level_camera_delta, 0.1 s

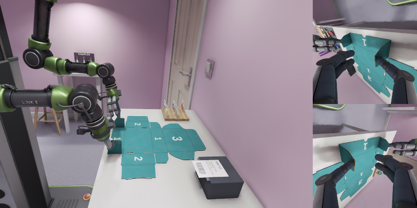R -153 398 590, 13 68 72, -29 -67 68, 50, tips 0 -36 145, 12 31 146, -12 31 146. L -172 398 763, 28 68 -68, 14 67 73, 51, tips 0 36 145, 12 -32 146, -12 -32 146. Base. Camera 1304, 3 39 92, 100 -7 0

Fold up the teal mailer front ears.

R501516518512497502479t500509498i500488499m500488499 L506517483488503499483t500494499i500510499m500510499 B500500500
